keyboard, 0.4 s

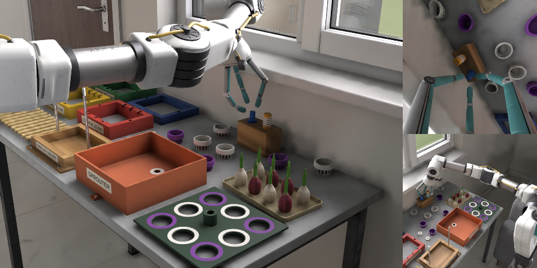R 133 476 1375, 28 93 24, -91 18 37, 32, tips 0 -22 200, 19 11 200, -19 11 200. Base. Camera 605, 0 38 92, 100 0 0

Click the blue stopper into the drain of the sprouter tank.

> d10 f29 w10 x4 thumb 0 3 1 index -3 -1 0 middle 3 -1 0
